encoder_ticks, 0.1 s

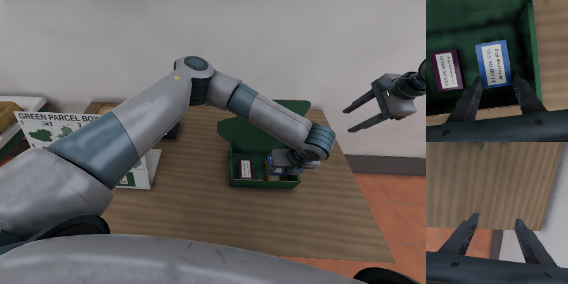R joints 116 65 -123 104 94 -64 -60, 615 -430 199, 24 10 -97, 96 10 25, 70. L joints 84 -12 -103 99 74 -84 121, 429 -192 67, 17 2 -99, 11 -99 0, 54. Torso joints 704. Base. Head 9 54. Camera 125 10 640, 57 9 -81, 16 -99 0
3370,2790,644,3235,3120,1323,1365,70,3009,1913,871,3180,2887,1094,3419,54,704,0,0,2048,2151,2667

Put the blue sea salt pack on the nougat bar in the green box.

3369,2790,643,3235,3120,1323,1366,70,2987,1909,838,3165,2861,1120,3422,49,705,0,0,2048,2150,2667
